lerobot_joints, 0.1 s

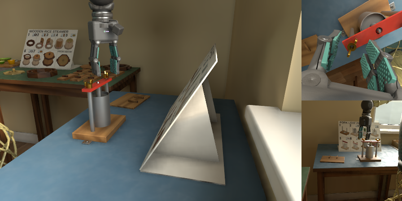R joints 103 20 69 118 -86 -69 -29, 555 86 189, 0 0 -100, -83 -56 0, 50. Torso joints 696. Base. Camera 739 -646 329, -5 95 -32, 100 5 0
{"j1.pos": 103.3, "j2.pos": 19.8, "j3.pos": 68.7, "j4.pos": 118.1, "j5.pos": -86.4, "j6.pos": -69.4, "j7.pos": -29.0, "grip.pos": 45, "t1.pos": 696.3, "forward.pos": 0.0, "left.pos": 0.0, "turn_left.pos": 0.0}

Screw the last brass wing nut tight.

{"j1.pos": 102.8, "j2.pos": 19.9, "j3.pos": 69.0, "j4.pos": 118.1, "j5.pos": -86.7, "j6.pos": -69.8, "j7.pos": -54.5, "grip.pos": 45, "t1.pos": 697.3, "forward.pos": 0.0, "left.pos": 0.0, "turn_left.pos": 0.0}
